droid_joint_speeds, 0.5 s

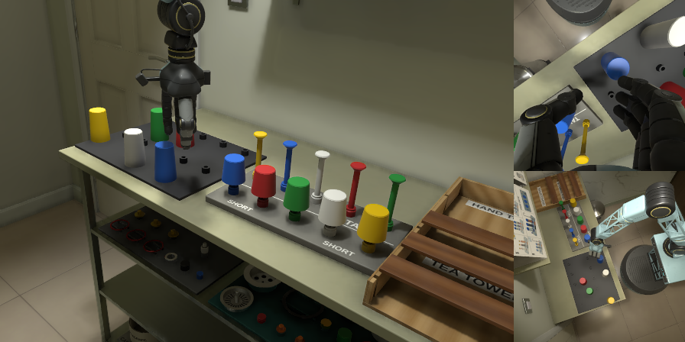R joints 22 29 7 122 -1 28 -76, 585 -136 149, 3 4 -100, 47 88 5, 58, tips 0 -42 176, 30 40 178, 0 40 178, -30 39 178. Torso joints 609. Camera -3 -940 540, 65 61 -44, 70 -71 6

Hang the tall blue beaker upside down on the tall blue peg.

[-0.13, -0.01, 0.02, 0.09, -0.04, -0.07, 0.09, 0.61, 0.000, 0.000, 0.000, 0.000, 0.000, 0.000, 0.000, 0.000, 0.000, 0.000, 0.000, 0.000, 0.000]
